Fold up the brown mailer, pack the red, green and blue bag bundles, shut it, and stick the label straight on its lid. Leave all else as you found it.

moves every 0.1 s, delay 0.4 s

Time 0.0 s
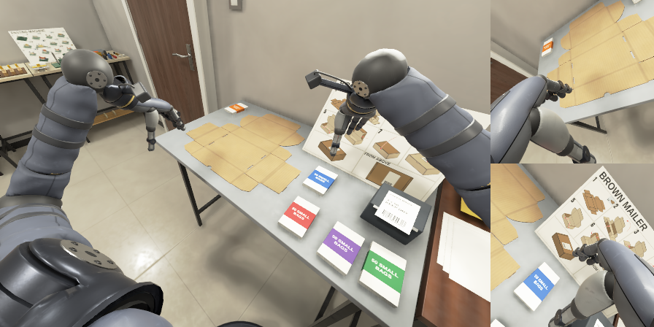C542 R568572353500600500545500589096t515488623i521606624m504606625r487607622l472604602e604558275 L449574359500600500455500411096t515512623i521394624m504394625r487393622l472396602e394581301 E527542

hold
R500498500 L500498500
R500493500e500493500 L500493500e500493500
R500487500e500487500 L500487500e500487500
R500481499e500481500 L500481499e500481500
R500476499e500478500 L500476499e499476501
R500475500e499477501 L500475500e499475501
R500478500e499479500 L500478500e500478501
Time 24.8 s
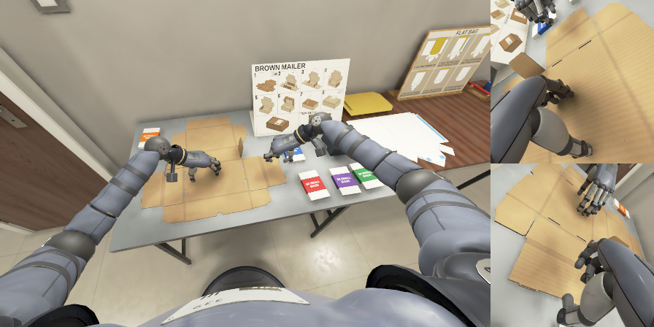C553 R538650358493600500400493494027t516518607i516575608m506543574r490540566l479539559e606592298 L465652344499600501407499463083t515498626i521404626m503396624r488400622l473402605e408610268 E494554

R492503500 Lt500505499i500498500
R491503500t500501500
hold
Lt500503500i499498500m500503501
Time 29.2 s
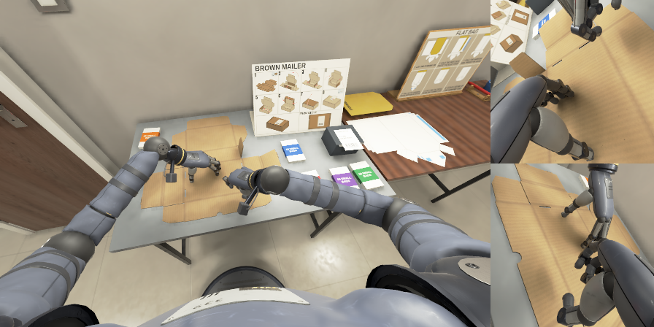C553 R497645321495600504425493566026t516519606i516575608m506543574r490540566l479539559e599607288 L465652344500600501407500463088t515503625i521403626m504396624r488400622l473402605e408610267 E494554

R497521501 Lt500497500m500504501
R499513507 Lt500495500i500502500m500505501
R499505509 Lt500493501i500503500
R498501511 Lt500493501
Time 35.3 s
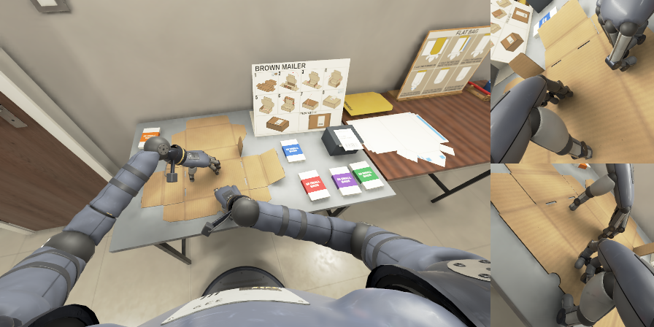C553 R487657314497600506446493584028t517517607i516575607m506543574r490540566l479539559e582622278 L465652345499600502408500462086t514500626i520402626m503396624r488400622l473402605e408610267 E494554

R499501505503500502500
R499499505508500505500t497504498
R499497505510500507500t498504498 Lt502493501i501505501
R499497506510500507500
R499497506509500506500 Lt502494501
R499496507508500505500t499505498
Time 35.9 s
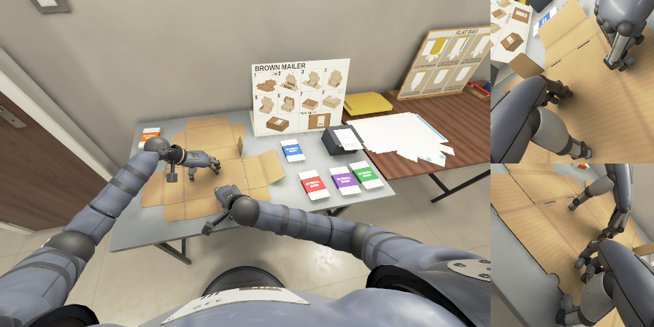C553 R488657315496600507447492584028t517517607i516575608m506543574r490540566l479539559e582622277 L465652345499600502408500462086t513500626i519402626m502396624r488400622l473402605e408610267 E494554

R499496508508500505500
R498496509508500505500t498506497
R498496508507500504500t497506497e504500497 Li502504501
R498496508507500504500t497507496e504500498 Lt502495501
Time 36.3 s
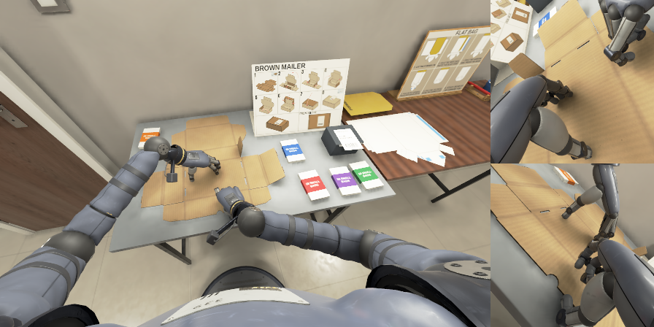C553 R487655315487597520448476582028t517516607i516575608m506543574r490540566l479539559e586623273 L465652345499600502407499462086t513500626i519402626m502396624r488400622l473402605e408610268 E494554

R498496509507500504500e503500497 Lm502504502
R498496509506500504500 Lt503496500
R498496508505500503500t497505497
R499496508505501503500t497505497
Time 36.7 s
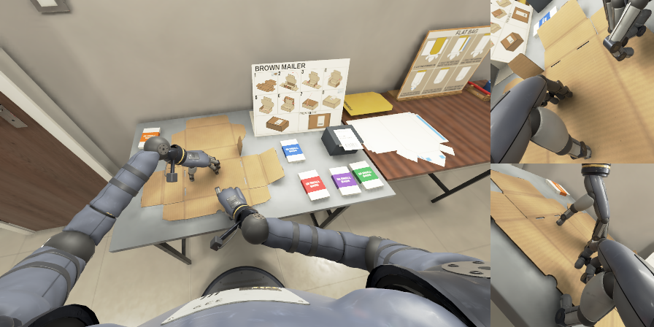C553 R487654315481594529450466579028t518517607i516575608m506543574r490540566l479539559e589623269 L465652345499600502408499462085t512500626i518402626m502397624r488400622l473402605e408610268 E494554

R499496508506501503500 Lt504498500i502503500
R498496509506500503500 Lt504500500i502502500m503503501
R498496509505500503500 Lt504501500i502501500m503502501
R499497509504500502500t497503498 Lt504502500
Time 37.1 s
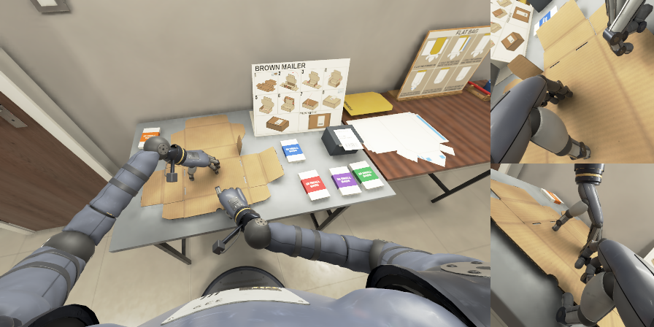C553 R487652316477591535451458576026t517519606i516575608m506543574r490540566l479539559e590623267 L465652345499600502408500462085t511499625i519402626m502397624r488400622l473402605e408610267 E494554

R499497508 Lt504503500i502500500
R499497509502500501500
R498497509t498502499 Lt503503500
R499497509t498502499
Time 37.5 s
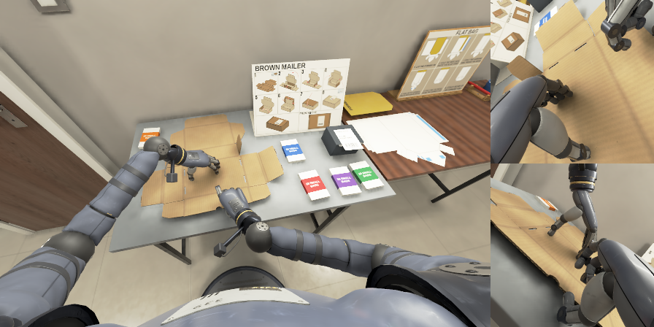C553 R487651316473587541453451574025t517520605i516575608m506543574r490540566l479539559e591624264 L465652345499600502408500462085t511500625i519402625m501398624r488400622l473402605e408610267 E494554

Rt498502499 Lt502502500
R498498508t498502499 Lt502502500i501500500
R498497508
R498497508t498502499
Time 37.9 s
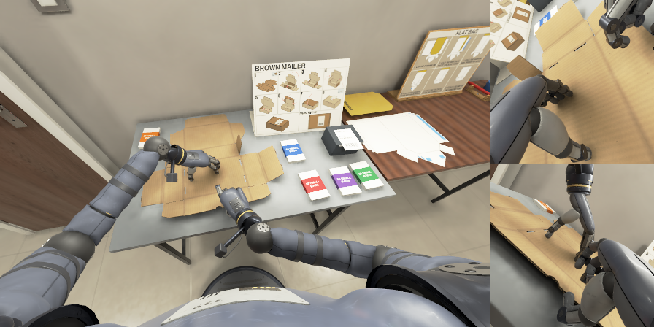C553 R487650317472586543454449573025t517520605i516575608m506543574r490540566l479539559e592624264 L465652345499600502408500461088t513502625i519401625m501397624r488400622l473402605e408610267 E494554

R499497508 Lt502502500
R499497508
R499497508t498503499
R498497508
